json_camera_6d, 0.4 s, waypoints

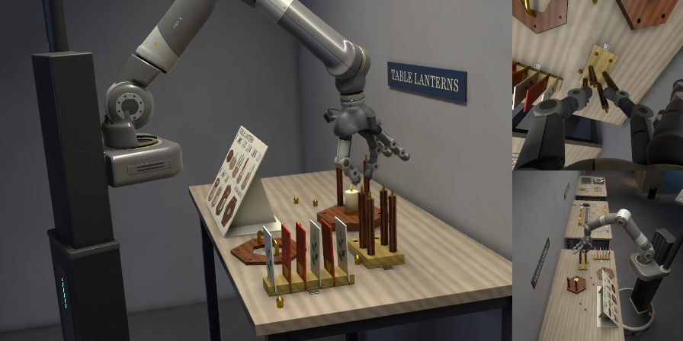R 261 7 1609, 17 94 30, 81 -30 51, 18, tips 0 -22 176, 30 125 157, 0 20 178, -30 123 158. Base. Camera 614, -6 -97 -23
{"arm": {"position": [0.261, 0.007, 1.609], "rotation": [-0.564, -0.155, 0.811, 0.809, -0.300, 0.506], "gripper": 0.018, "thumb": [0.000, -0.022, 0.176], "index": [0.030, 0.125, 0.157], "middle": [0.000, 0.020, 0.178], "ring": [-0.030, 0.123, 0.158]}, "base": [0.000, 0.000, 0.000]}

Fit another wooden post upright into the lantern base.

{"arm": {"position": [0.261, 0.035, 1.613], "rotation": [-0.571, -0.152, 0.806, 0.804, -0.302, 0.513], "gripper": 0.018, "thumb": [0.000, -0.022, 0.176], "index": [0.030, 0.124, 0.157], "middle": [0.000, 0.020, 0.178], "ring": [-0.030, 0.125, 0.157]}, "base": [0.000, 0.000, -0.001]}
